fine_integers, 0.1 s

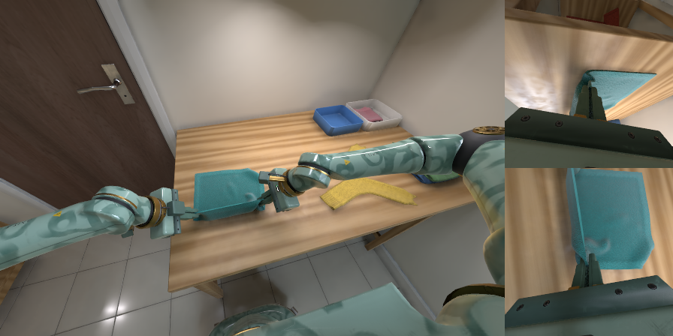R 430 -116 43, 24 47 -85, 96 0 28, 3. L 436 93 49, 27 -48 -84, 95 1 30, 3. Base. Head -14 49. Camera 176 -20 508, 64 -16 -75, -25 -97 0
43038,-11593,4268,-19605,-21169,-8013,288,43634,9285,4876,18806,17551,-1862,268,0,0,0,-2509,8506

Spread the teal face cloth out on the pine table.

41810,-11671,2621,-19645,-21152,-7853,1,42405,9355,3130,18856,17655,-1954,12,4,1,-2,-2522,8506
